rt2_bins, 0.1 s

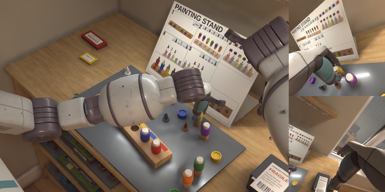R 704 -207 400, 12 1 -99, 99 -10 12, 119, tips 21 -14 152, 30 130 154, 6 130 155. L 757 73 66, 0 0 -100, -87 -50 0, 25, tips 21 -34 153, 34 -79 155, 9 -79 154. Camera 55 -473 997, 46 55 -70, 76 -64 0

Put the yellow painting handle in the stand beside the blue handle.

0 128 128 128 128 128 128 0 128 128 128 128 128 128 128 128 128 128 128 128 128 128 128 237 129 124 127 128 129 127 128 129 127
